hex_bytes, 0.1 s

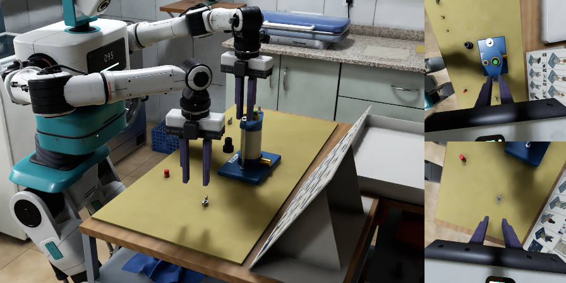R -35 594 1062, 0 100 0, 97 0 -25, 38. L 92 516 1277, 0 100 0, 89 0 -46, 19. Base. Camera 713, 0 42 91, 100 -1 0

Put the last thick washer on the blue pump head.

800800800800800800B3180880583A800800800FF3800800800
